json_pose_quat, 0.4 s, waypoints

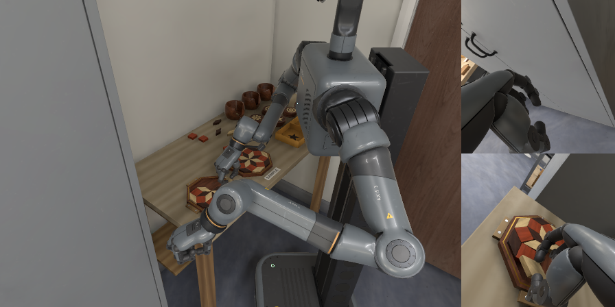R 363 -78 36, 1 0 -100, 75 66 1, 9, tips 17 28 108, 25 62 109, 6 45 63, -13 42 57. L 446 363 172, 0 1 -100, -98 -18 -1, 13, tips 17 -26 108, 26 -67 109, 6 -44 74, -13 -40 67. Base. Camera 331 872 868, 2 -80 -59, -100 -1 -1
{"right": {"position": [0.363, -0.078, 0.036], "rotation": [0.005, 0.415, 0.910, 0.001], "gripper": 0.009, "thumb": [0.017, 0.028, 0.108], "index": [0.025, 0.062, 0.109], "middle": [0.006, 0.045, 0.063], "ring": [-0.013, 0.042, 0.057]}, "left": {"position": [0.446, 0.363, 0.172], "rotation": [0.006, -0.768, 0.641, 0.002], "gripper": 0.013, "thumb": [0.017, -0.026, 0.108], "index": [0.026, -0.067, 0.109], "middle": [0.006, -0.044, 0.074], "ring": [-0.013, -0.040, 0.067]}, "base": [0.000, 0.000, 0.000]}

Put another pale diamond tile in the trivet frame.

{"right": {"position": [0.363, -0.079, 0.026], "rotation": [-0.004, 0.419, 0.908, 0.006], "gripper": 0.000, "thumb": [0.018, 0.036, 0.105], "index": [0.025, 0.054, 0.105], "middle": [0.006, 0.045, 0.064]}, "left": {"index": [0.025, -0.067, 0.109], "middle": [0.006, -0.044, 0.075]}}
